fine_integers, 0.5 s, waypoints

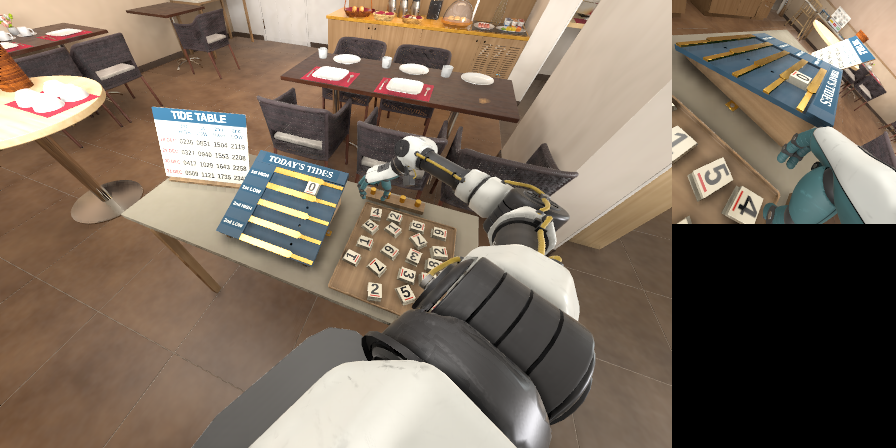R 420 -539 104, 2 -3 -100, 82 58 0, 50, tips 15 14 124, 24 79 125, 6 80 125, -10 40 66, -21 39 59. Base. Head -40 50. Camera 63 -56 674, 47 -41 -78, -64 -77 2
41956,-53906,10352,14274,27579,-244,5030,1513,1400,12433,2367,7899,12523,588,7961,12517,-966,3986,6595,-2110,3889,5928,0,0,0,-6976,8719

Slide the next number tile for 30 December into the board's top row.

40211,-55260,5087,14212,28014,47,5031,1519,1409,12435,2362,7871,12528,585,7965,12513,-968,3991,6612,-2083,3901,5856,1,1,-1,-6951,8702
